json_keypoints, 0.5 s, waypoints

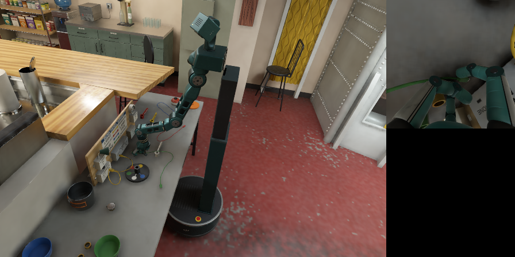R 457 96 -4, 41 2 -91, 91 5 41, 30, tips 0 29 104, 18 10 136, -18 10 136. Base. Camera -126 1289 1269, 12 -78 -61, -97 -21 8
{"arm": {"points": [408.0, 93.0, 106.0, 433.7, 94.5, -13.9, 479.6, 97.1, 6.5], "thumb": [0.0, 28.6, 103.9], "index": [18.0, 10.4, 136.3], "middle": [-18.1, 10.5, 136.3]}, "base": [0.0, 0.0, 0.000]}

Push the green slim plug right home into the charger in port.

{"arm": {"points": [409.5, 91.7, 100.4, 434.9, 93.3, -19.7, 482.2, 96.7, 1.5], "thumb": [0.0, 28.6, 104.7], "index": [19.3, 11.0, 136.9], "middle": [-18.3, 10.4, 136.5]}}
